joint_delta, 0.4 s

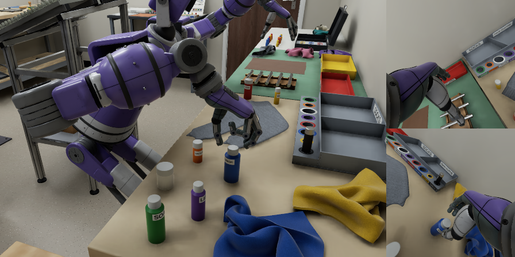R joints 135 100 -80 135 -94 72 -153, 399 -330 107, 0 -1 -100, 99 17 0, 46, tips 15 16 125, 24 77 125, 6 77 125, -10 41 66. L joints 123 77 -47 113 85 -98 33, 466 348 226, 0 0 -100, -100 0 0, 96, tips 15 12 123, 21 -106 124, 4 -106 125, -12 -107 122. Torso joints 295. Base. Camera 473 -967 455, -23 86 -45, 97 26 0

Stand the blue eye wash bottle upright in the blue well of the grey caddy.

R475512477510469462503499t500500500r500500499 L501500500500501500500500 B500500500
